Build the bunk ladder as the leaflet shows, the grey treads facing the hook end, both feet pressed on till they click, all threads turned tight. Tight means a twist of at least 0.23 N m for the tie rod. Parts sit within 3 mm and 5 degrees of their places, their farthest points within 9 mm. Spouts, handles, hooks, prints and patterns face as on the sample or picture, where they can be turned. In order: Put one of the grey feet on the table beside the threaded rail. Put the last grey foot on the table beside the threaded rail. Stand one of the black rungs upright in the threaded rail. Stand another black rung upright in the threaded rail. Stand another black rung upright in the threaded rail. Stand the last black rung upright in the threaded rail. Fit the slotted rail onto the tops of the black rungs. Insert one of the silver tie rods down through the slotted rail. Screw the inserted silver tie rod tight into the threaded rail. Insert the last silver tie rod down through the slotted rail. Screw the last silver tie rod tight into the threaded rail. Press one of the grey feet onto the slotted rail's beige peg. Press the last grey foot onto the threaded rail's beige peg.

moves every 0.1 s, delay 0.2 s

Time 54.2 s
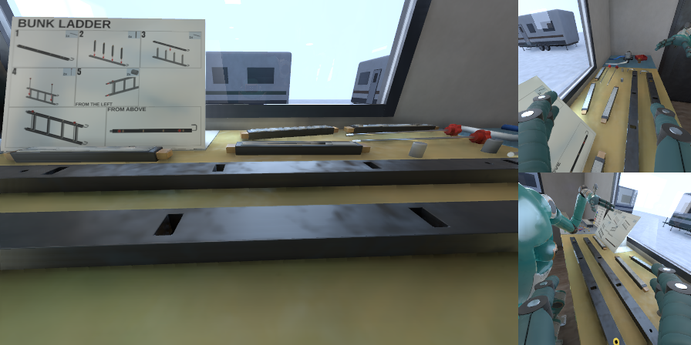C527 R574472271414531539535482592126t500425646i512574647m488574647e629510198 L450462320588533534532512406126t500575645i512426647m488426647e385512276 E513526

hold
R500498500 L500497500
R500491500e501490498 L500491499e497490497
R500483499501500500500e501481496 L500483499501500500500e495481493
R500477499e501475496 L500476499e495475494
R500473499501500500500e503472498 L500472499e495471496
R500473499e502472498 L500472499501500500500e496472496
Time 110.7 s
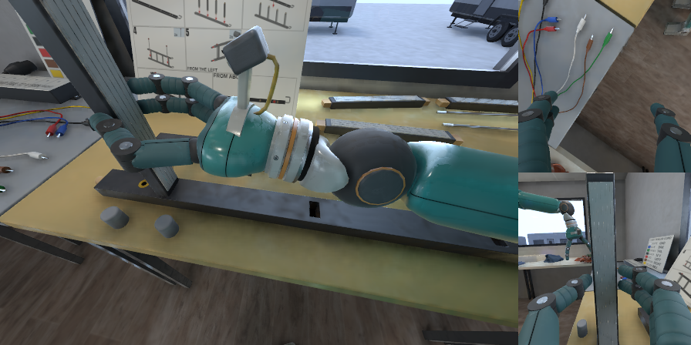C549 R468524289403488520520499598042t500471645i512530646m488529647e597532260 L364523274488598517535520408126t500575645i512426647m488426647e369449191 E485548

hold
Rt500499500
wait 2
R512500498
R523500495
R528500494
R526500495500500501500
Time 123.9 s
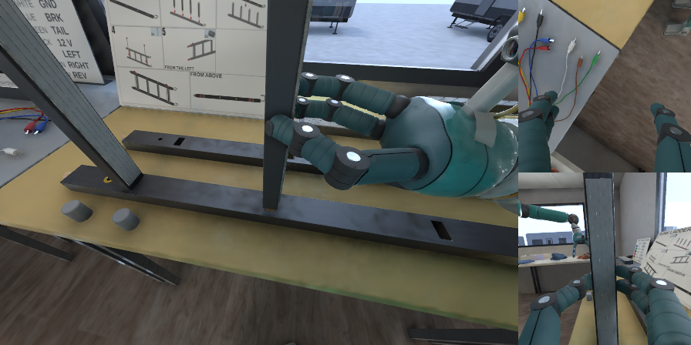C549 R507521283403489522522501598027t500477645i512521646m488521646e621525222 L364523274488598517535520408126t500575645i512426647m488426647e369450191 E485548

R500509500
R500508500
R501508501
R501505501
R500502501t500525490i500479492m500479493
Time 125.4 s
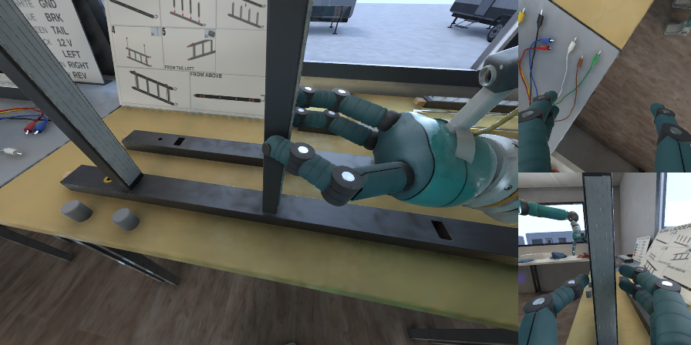C549 R507524283403489522522501598046t500467645i512531647m488531647e619526220 L364523274488598517535520408126t500575645i512426647m488426647e369449191 E485548

hold
R515500497
R529500496500500499500e513486481
R534503500500498496500e519481491
R532505508500495493500e522478508
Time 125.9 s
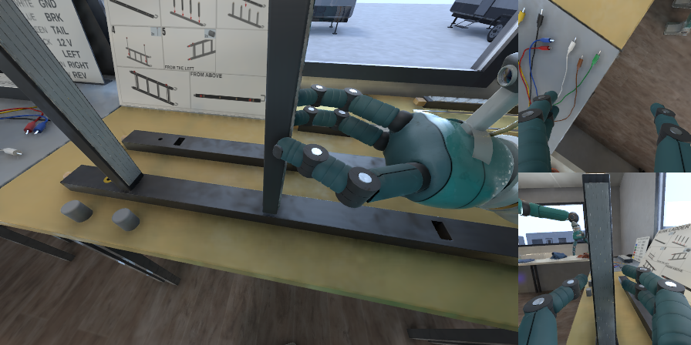C549 R513524282403490522522501597048t500467646i512532647m488532647e622523216 L365523274488598517535520408126t500575645i512426647m488426647e369450191 E485548

R526508518500493489500e523476528
R521509526500491486500e523473543
R519511528500490484500
R518510528500491484500
R518510528499492483500
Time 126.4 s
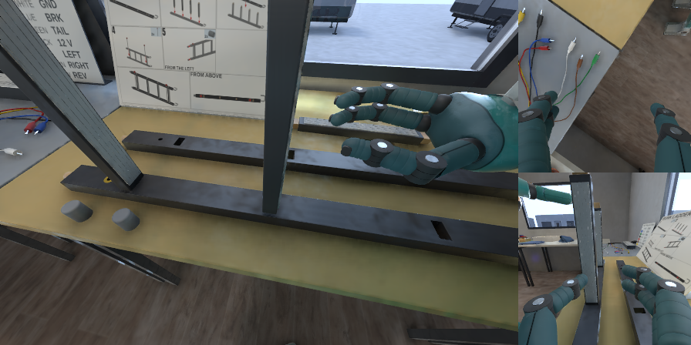C549 R527529292401511508508497600048t500467646i512532647m488532647e633509232 L365523274488598517535520408126t500575645i512426647m488426647e369450191 E485548

R517510527499493482500
R517509526499495481500
R516509524498498481500
R514508522498500481500
R514507521499500481500
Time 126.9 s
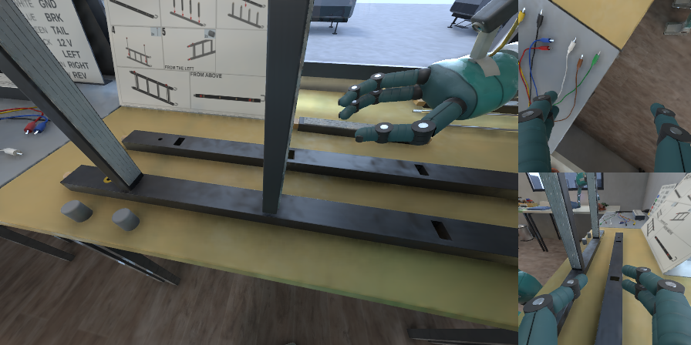C549 R536535307410544497496498600048t500467646i512532647m488532647e637493253 L364523274488598517535520408126t500575645i512426647m488426647e369450191 E485548

R513506520499501481500
R512506519499503481500
R511506518499504482500
R511506517499505482500
R510506517499505482500
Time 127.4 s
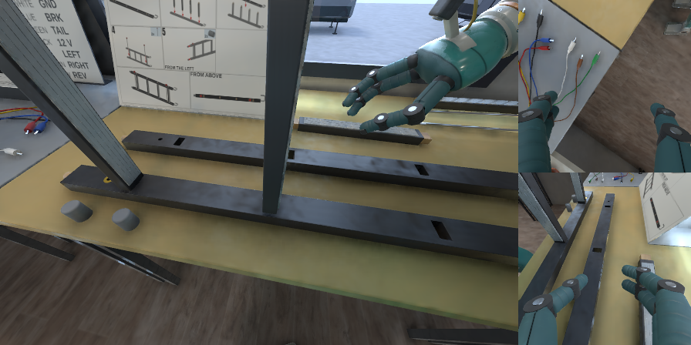C549 R544539318431572499500501600048t500467646i512532647m488532647e635479266 L364523274488598517535520408126t500575645i512426647m488426647e369450191 E485548

R510505516500506481500
R509505516500506481500
R509505516500506482500
R510506516499506482500
R510506516499506482500
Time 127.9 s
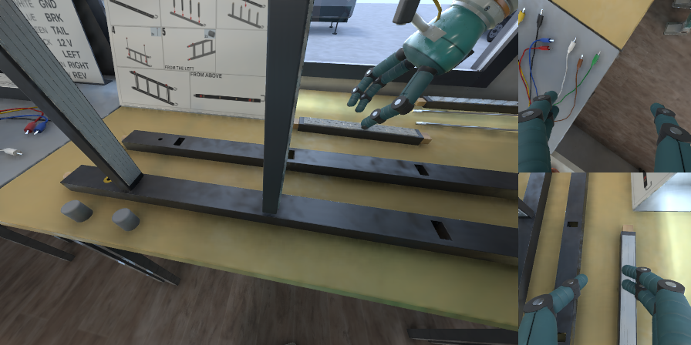C549 R550543327460591505510499599048t500467646i512532647m488532647e629476276 L365523274488598517535520408126t500575645i512426647m488426647e369450191 E485548

R509505516500506482500
R508505515500506483500
R505503509500503489500
R502501503500501496500
hold
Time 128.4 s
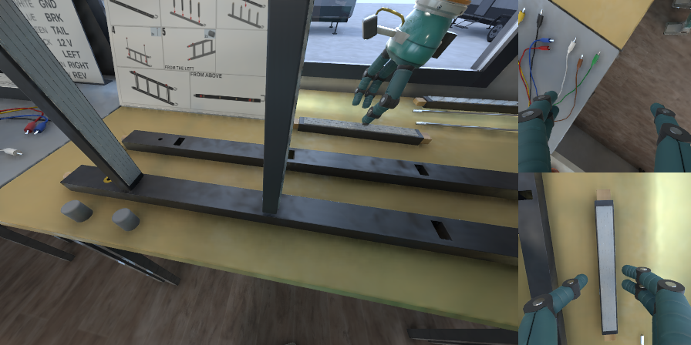C549 R556545335489599508519495598048t500467646i512532647m488532647e621478285 L365523274488598517535520408126t500575645i512426647m488426647e369450191 E485548

hold
hold
hold
R499501500
hold
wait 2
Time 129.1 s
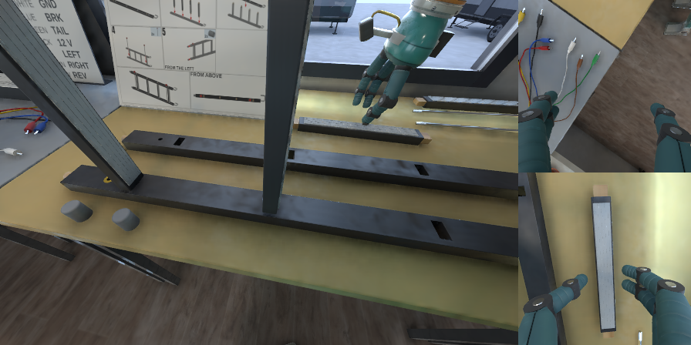C549 R555546335489599508519494598048t500467646i512532647m488532647e620478285 L364523274488598517535520408126t500575645i512426647m488426647e369450191 E485548

R501511501499500500500
R503522502
R503522501
R501516501
R500514500
R500513499500500499500
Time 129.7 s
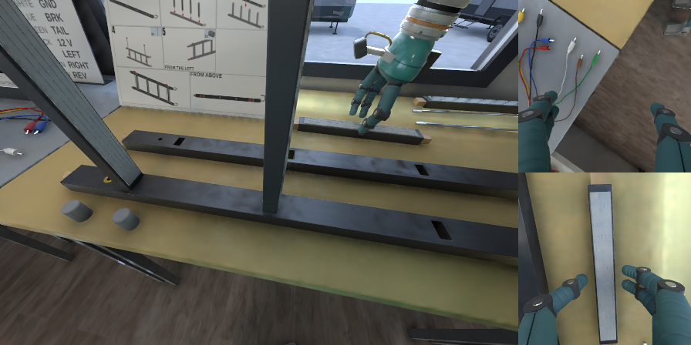C549 R556553336489599507519496598048t500467646i512532647m488532647e619483285 L364523274488598517535520408126t500575645i512426647m488426647e369450191 E485548

R500507500
R500502500
hold
Rt500505500i500496500m500495500
Rt500506500i500495500
Ri500495500m500494500
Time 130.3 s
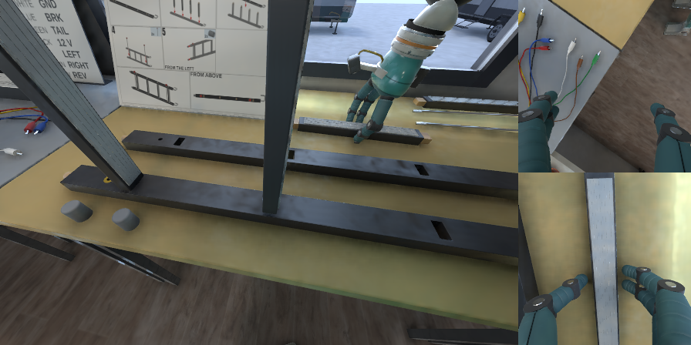C549 R556558336490599507519495598048t500467646i512532647m488532647e619484285 L364523274488598517535520408126t500575645i512426647m488426647e369450191 E485548

Rt500506500i500495500m500494500
Rt500506500i500495500m500494500
Rt500506500i500495500m500494500
Rt500506500i500495500m500498500
Rt500502499i500499500
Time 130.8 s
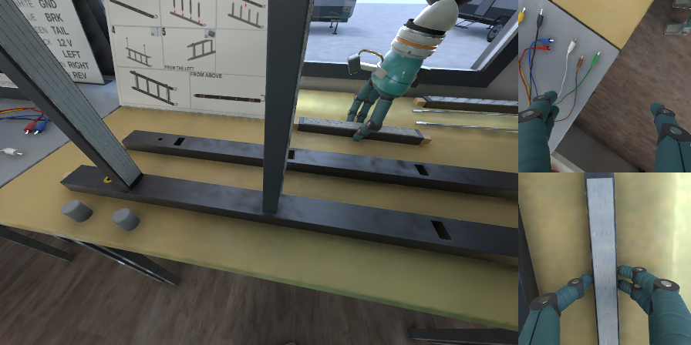C549 R556557336490599507519495598032t500476646i512525647m488524647e619484285 L364523274488598517535520408126t500575645i512426647m488426647e369450191 E485548

Rt500515494i500490497m500489496
Rt500527488i500480493m500478492
Rt500535481i500473489m500471488
Rt500533482
Rt500533482i500473489m500471488
Rt500532483
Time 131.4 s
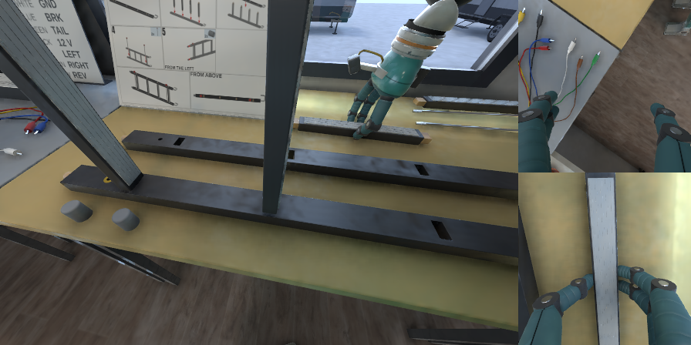C549 R556558336490599507519495598027t500479645i512524646m488523647e619484285 L365523274488598517535520408126t500575645i512426647m488426647e369450191 E485548

hold
hold
hold
R500499501
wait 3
E491498
E467490
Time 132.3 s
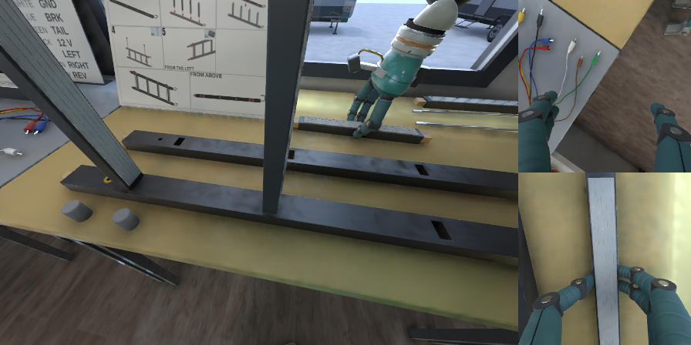C549 R556557336490599507519495598027t500479645i512524646m488523647e619484285 L364523274488598517535520408126t500575645i512426647m488426647e369450191 E485548

E437481
E416473
E414473
E435479
hold
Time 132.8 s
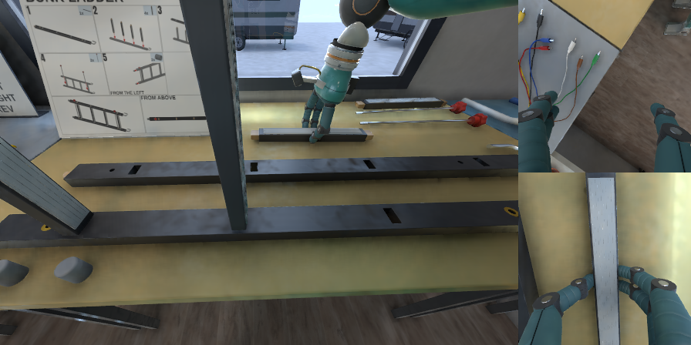C543 R522559347488599503488495599027t500479645i512524646m488523647e596486317 L358525229483598512561520423126t500575645i512426647m488426647e388451152 E467542

hold
hold
hold
hold
hold
R500497500
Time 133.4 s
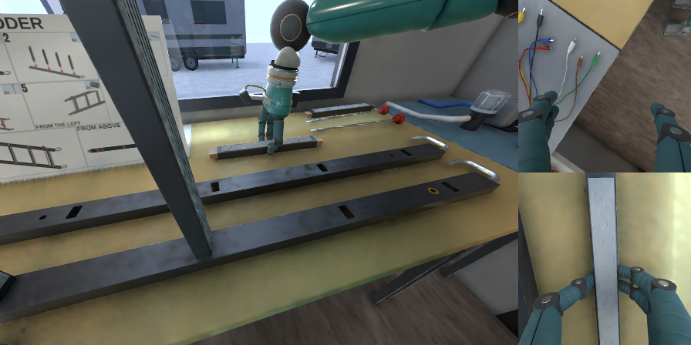C541 R506560348488599502476495597027t500479645i512524646m488523647e584487328 L359525210482598510570520432126t500575645i512426647m488426647e399452137 E460540

R501487499500500501500
R502476498499499503500
R504471496497498506500
R506471493495497510500
R508475489494496514500
R509479487493495516500e531478487
